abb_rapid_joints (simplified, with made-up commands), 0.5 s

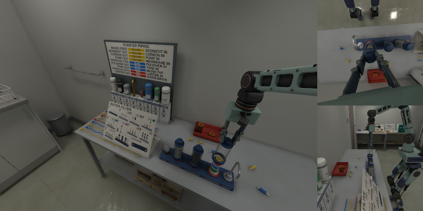R joints 38 18 53 101 -16 68 -171, 473 50 315, 1 1 -100, -20 98 0, 36. Torso joints 384. Base. Camera 0 174 741, 75 37 -55, 44 -90 0
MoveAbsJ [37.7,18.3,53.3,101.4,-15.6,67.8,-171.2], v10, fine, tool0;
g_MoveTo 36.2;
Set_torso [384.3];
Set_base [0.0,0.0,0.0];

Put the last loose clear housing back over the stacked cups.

MoveAbsJ [37.4,19.2,52.8,101.7,-16.4,67.2,-171.0], v20, fine, tool0;
g_MoveTo 21.2;
